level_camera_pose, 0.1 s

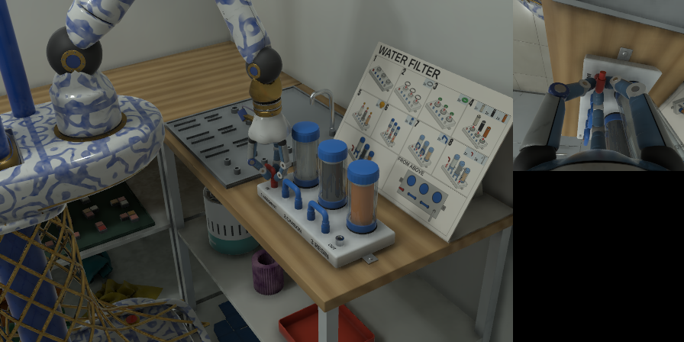R -5 717 1165, 3 100 -3, 98 -3 17, 10, tips 0 -12 146, 12 6 147, -12 7 146. Base. Camera 782, -3 52 85, 100 6 0
R499679541503600497598497517010t500500500i500500500m500500500 B500500500

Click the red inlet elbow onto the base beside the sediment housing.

R499678541503600497598497517014t500499500i502501500m498502500
